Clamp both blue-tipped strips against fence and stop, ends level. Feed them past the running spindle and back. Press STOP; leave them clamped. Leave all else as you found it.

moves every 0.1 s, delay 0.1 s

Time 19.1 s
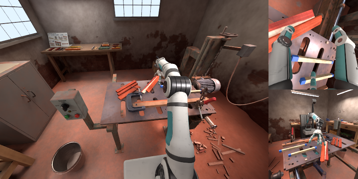C540 R579635459535582545590483460158t500410647i585472647m553573647r447573647l414472647e549567331 E493540

R504516499
R505513499
R507509499
R511504500
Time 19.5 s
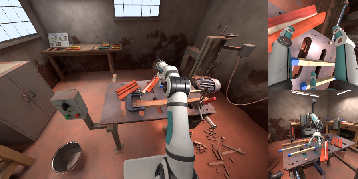C540 R581641459535582545590483460158t500410647i585472647m553573647r447573647l414472647e550568332 E493540

R514500501
R518499501
R521499501
R524499502
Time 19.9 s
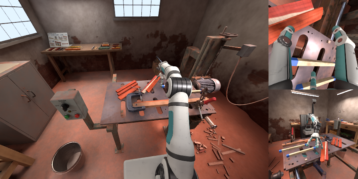C540 R587641460535582545590483460158t500410647i585472647m553573647r447573647l414472646e552569333 E493540

R524499502
R524499502
R523499501
R518499501
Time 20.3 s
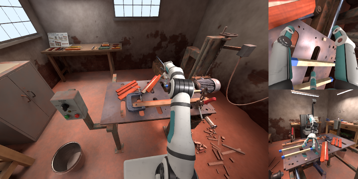C540 R598641461535582544590483461158t500410647i585472647m553573647r447573647l414472646e557573334 E493540

R513497500
R505489500
R499480499
R500473501502498502500
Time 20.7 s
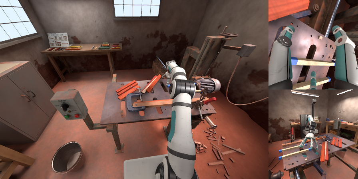C540 R601639462535582545590483460158t500410647i585472647m553573647r447573647l414472646e559574335 E493540

R506473504505496505500
R515480505507493508500
R519487507509490511500
R524495508510490512500
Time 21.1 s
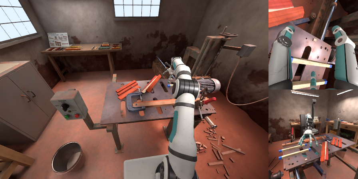C540 R606629465521581555595496469158t500410647i585472647m553573647r447573647l414472646e564572332 E493540

R526500509511490512500
R527505510511490512500
R526507510510491510500
R521508508507493508500
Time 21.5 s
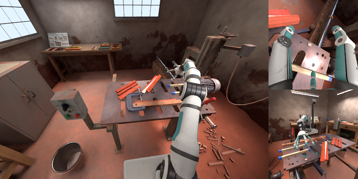C540 R616631470500573568597516483158t500410647i586472647m553573647r447573647l414472646e575581334 E493540

R514506505505495506500
R507503502504497503500
R501500500502499501500
hold
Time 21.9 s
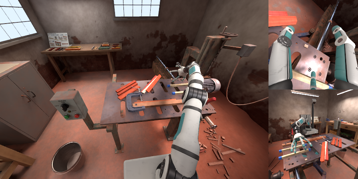C540 R620633471492569571597522489158t500410647i586472647m553573647r447573647l414472646e579587335 E493540

hold
hold
hold
R499506496
R499514494
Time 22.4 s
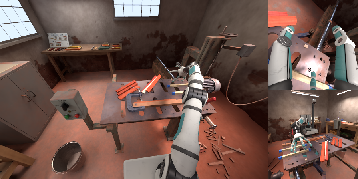C540 R620634471492570571597522489158t500410647i586472647m553573647r447573647l414472646e579586335 E493540

R499517495
R499516496
R499511493499500500500
R500506488498500500500
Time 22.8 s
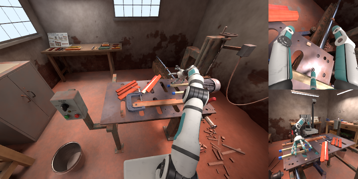C540 R620640469492570571597523489158t500410647i586472647m553573647r447573647l414472646e579585334 E493540

R501502484498500500500
R502501481497500500500
R502499477496500499500
R502500473495500499500
